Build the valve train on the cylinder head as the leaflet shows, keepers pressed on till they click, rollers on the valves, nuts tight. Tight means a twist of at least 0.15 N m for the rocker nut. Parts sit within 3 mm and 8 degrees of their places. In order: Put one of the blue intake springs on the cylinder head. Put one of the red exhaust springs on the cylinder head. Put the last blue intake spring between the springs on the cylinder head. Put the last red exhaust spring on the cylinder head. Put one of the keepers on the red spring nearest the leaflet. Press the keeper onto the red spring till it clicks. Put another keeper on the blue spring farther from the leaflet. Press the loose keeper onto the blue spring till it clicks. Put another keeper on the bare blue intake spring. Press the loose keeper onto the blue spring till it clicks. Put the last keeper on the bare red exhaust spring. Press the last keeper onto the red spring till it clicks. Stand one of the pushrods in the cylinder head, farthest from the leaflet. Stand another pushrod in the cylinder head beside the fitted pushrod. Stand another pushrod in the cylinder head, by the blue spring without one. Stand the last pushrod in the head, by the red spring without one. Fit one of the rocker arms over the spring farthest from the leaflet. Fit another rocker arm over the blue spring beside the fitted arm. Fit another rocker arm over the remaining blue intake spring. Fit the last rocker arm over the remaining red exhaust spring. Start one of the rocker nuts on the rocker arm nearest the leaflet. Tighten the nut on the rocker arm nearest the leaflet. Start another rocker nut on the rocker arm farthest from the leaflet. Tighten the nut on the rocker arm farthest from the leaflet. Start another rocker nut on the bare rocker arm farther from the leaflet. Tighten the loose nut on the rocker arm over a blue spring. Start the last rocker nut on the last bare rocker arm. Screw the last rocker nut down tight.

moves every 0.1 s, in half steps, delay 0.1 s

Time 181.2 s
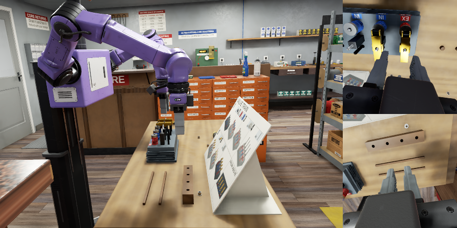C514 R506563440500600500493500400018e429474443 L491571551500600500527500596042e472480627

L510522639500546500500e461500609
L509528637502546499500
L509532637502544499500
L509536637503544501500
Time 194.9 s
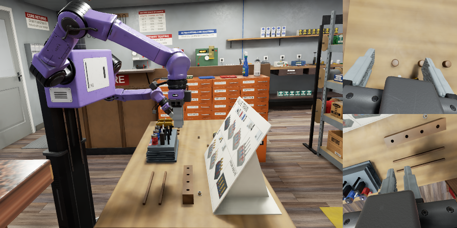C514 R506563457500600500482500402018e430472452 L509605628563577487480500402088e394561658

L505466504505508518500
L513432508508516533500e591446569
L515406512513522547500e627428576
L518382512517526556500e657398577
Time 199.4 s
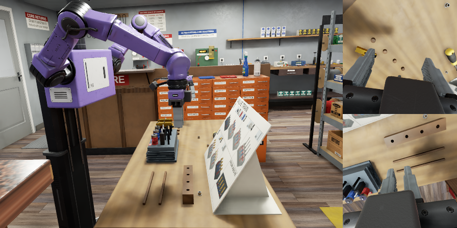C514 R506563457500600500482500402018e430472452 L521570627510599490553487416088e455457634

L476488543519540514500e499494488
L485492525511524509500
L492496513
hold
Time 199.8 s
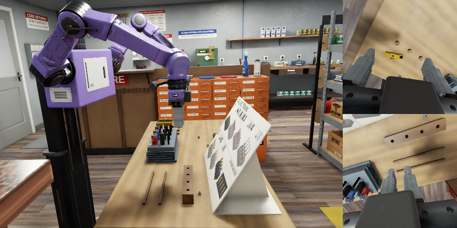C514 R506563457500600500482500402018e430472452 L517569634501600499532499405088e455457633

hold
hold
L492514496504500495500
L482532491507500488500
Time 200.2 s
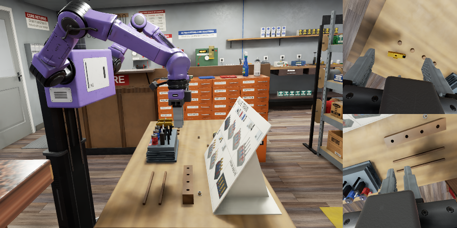C514 R506563457500600500482500402018e430472452 L517569634501600500531500405088e455457632

L463564484510500476500
L449586479512500465500
L437604475512500458500
L433610473515500454500
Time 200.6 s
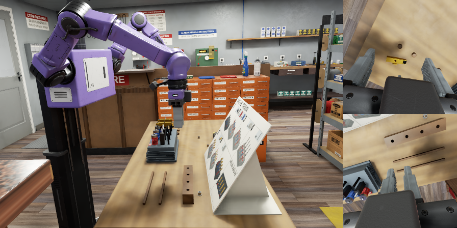C514 R506563458500600500482500402018e430472452 L510582631517598507532501405088e458455623

L430610472515500454500
L433604473513500455500
L444586478511500463500
L457562486510500472500
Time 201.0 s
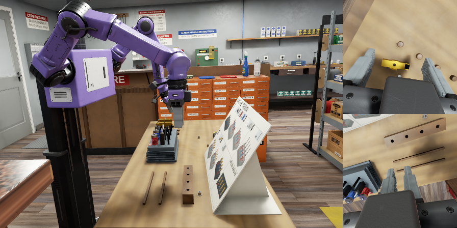C514 R506563457500600500482500402018e430472452 L500599626540590514532500405088e471468598

L474536494
hold
L494506499501500497500
hold
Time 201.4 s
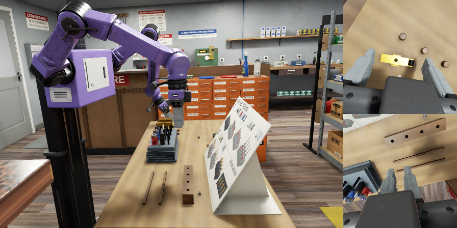C514 R506563458500600500482500402018e430472452 L496604626547587516532501405088e475476591

hold
hold
L500508500
L501516502
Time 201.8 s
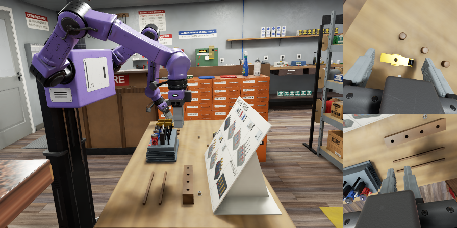C514 R506563457500600500482500402018e430472452 L496604625547587516532501405088e475476591

L501532502
L501542502499502498500
L498542501
L498534501
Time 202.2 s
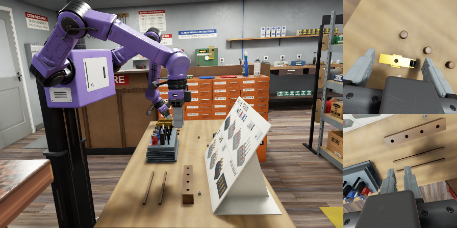C514 R506563457500600500482500402018e430472452 L496610626547587516531500405088e479483591

L498520501500500500500
hold
hold
L500498500500500500460
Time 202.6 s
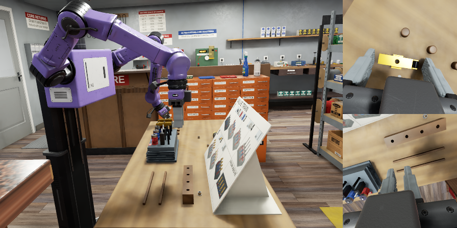C514 R506563457500600500482500402018e430472452 L496612626547587516531500405088e480486591

L500498500500500500460
L500500500500500500460
L500500500500500500490
L500500500500500500490
L500500500500500500490
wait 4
L498494501497500509500
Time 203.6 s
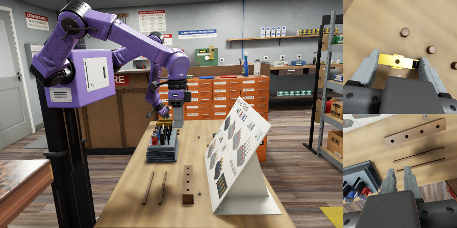C514 R506563457500600500482500402018e430472452 L496612626547587516531500405073e480485591

L497490502494500519500
L498488504490500531500
L496490505487500541500
L496492505485500546500
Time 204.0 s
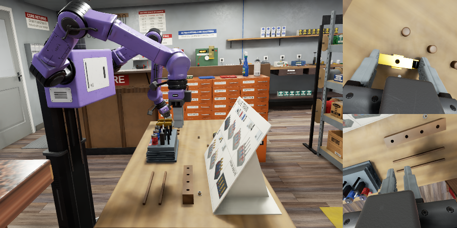C514 R506563457500600500482500402018e430472452 L496611626534593511532500405073e478478601

L496492505484500547500
L496492505484500547500
L496494505484500547500
L496494505484500547500
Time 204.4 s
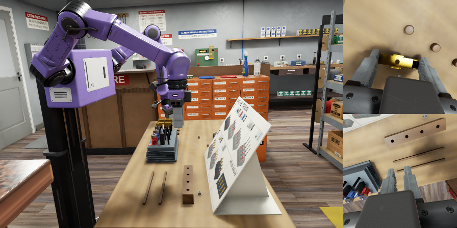C514 R506563457500600500482500402018e430472452 L495610627508600503532500405073e474473622

L495494503483500550500
L497494502483500550500
L495496503482500548500
L495496503484500547500
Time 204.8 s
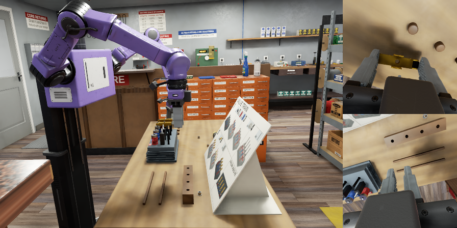C514 R506563458500600500482500402018e430472452 L495609627483598495532500405073e472476635

L493496505484500547500
L495496503484500547500
L495498503484500547500
L495498503484500547500
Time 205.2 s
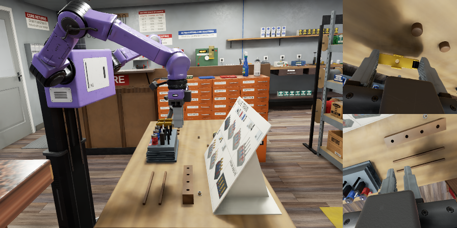C514 R506563457500600500482500402018e430472452 L494609628455588485532500405073e475489642

L493500505484502547500
L493498505484502547500
L493500505484500547500
L495498503484500547500
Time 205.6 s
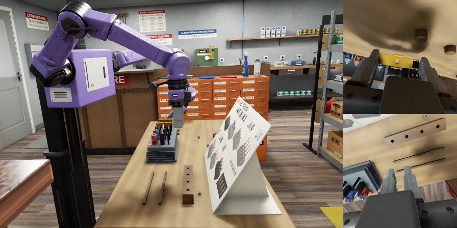C514 R506563457500600500482500402018e430472452 L493608629433571478532500405073e480502640

L497502502485500546500
L498510501489502537500
L497520499492502524515
L497518499496500512500
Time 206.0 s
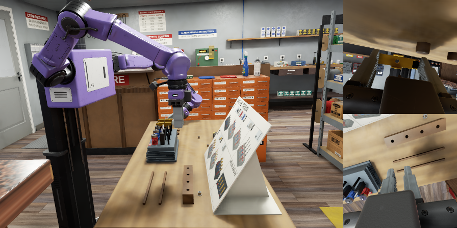C514 R506563457500600500482500402018e430472452 L493609629420553473532500405078e482515636

hold
hold
hold
hold
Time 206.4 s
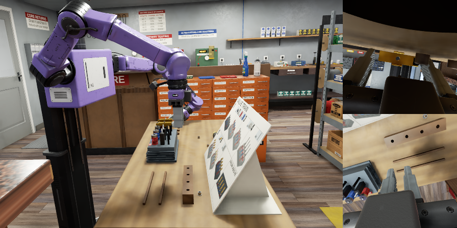C514 R506563457500600500482500402018e430472452 L492611629418550473532500405088e482522634

L500488500502500496500
L500480500503500491500
L500476500506500477500
L497482499511500466500
L497488499514500457500
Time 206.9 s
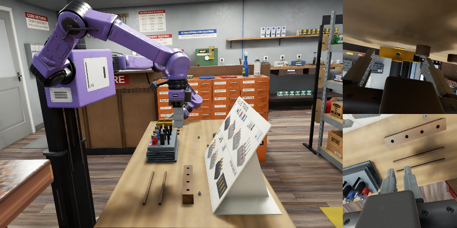C514 R506563457500600500482500402018e430472452 L493609629422557474532500405088e481511637

L497494499516500453500
L500498500515502451500e469404529
L502500499515502451500
L503502501516500453500
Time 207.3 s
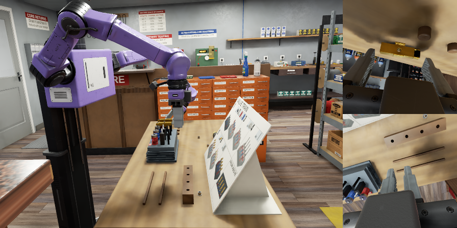C514 R506563457500600500482500402018e430472452 L492608629440577480532500405088e477494642

L503502501516500453500
L503504501516500453500
L503502501515500451500
L503502501515500451500
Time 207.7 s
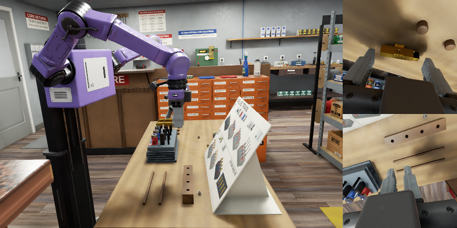C514 R506563457500600500482500402018e430472452 L492608629463592488531500405088e472483642

L503500501516500453500
L503500501516500453500
L506498501516498453500
L506498501515500451500
